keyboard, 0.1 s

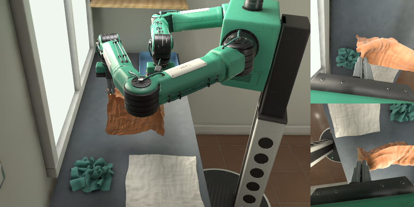R 43 687 1133, 0 100 0, -100 0 -5, 2. L -157 689 1124, 0 100 -1, 100 0 5, 2. Base. Camera 1782, 2 55 83, 100 -3 0

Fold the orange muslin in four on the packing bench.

R> d4 r6 x2 L> d3 r5 s1 z2
